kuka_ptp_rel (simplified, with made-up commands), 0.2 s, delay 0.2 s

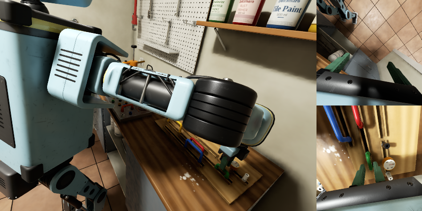R joints 75 108 -91 92 -82 63 -75, 202 -693 74, 0 0 -100, 84 -55 0, 24. L joints -12 69 41 134 86 -114 32, 253 447 198, 0 -1 -100, 0 100 -1, 110. Torso joints 501. Base. Camera -287 -562 538, 81 31 -50, 42 -90 12

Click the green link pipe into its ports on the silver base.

R: PTP_REL {A1 -0.31, A2 -0.50, A3 -0.59, A4 -0.34, A5 0.10, A6 -0.90, A7 0.03}
